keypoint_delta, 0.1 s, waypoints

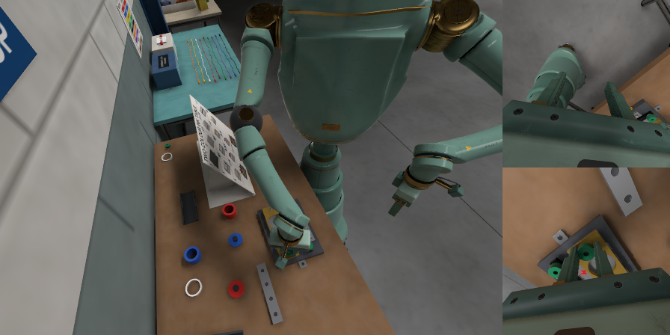R 47 751 281, 0 100 0, -99 0 15, 25. L 393 664 383, 0 100 1, -72 0 -69, 66. Base. Camera 806, -7 76 65, 100 10 0

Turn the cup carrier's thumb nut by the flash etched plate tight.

R500500501465499487534500509 L500500500 B500500500
